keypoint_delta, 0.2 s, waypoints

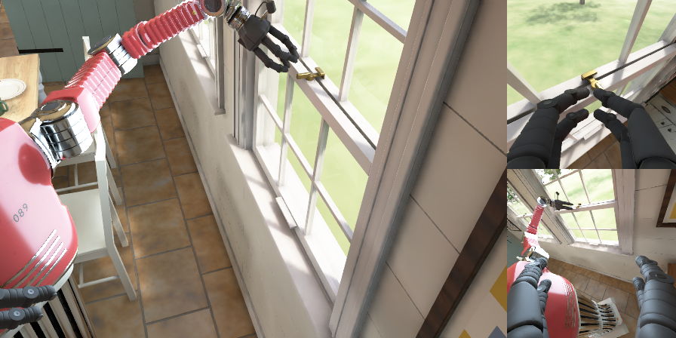R -272 410 313, 47 51 73, 69 31 -66, 126, tips 18 -74 147, 18 74 147, -18 74 147, -18 -74 147. L 107 548 1053, 79 57 -21, -25 0 -97, 5, tips 18 10 147, 18 -11 146, -18 -11 146, -18 11 146. Camera 2065, 2 66 75, 100 -3 0

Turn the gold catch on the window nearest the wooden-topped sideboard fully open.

R500500500 L520506485501498504499498496t500495500i500505500m500504500r500496500
